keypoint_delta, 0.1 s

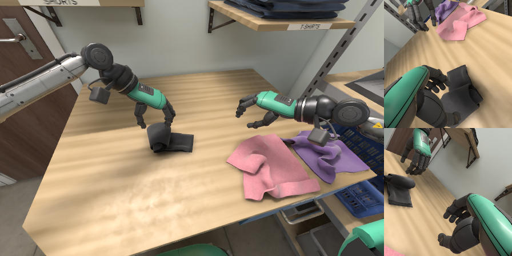R 179 309 330, -33 90 29, -68 -44 59, 30, tips 15 24 124, 21 70 125, 4 69 125, -13 71 122, -28 72 109. L -101 332 319, -7 100 0, -98 -6 -18, 55, tips 15 -12 124, 21 -82 125, 4 -82 125, -13 -82 122, -27 -85 110. Base. Head -12 36. Camera 1231, 3 73 68, 100 -4 0

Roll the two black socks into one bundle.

R500500500503501497497497503t500500500i500499500m500500500r500500500l500500500 L473503495536512505544486511t500502500i500499500m500499500r500498500l500498500 B500500500
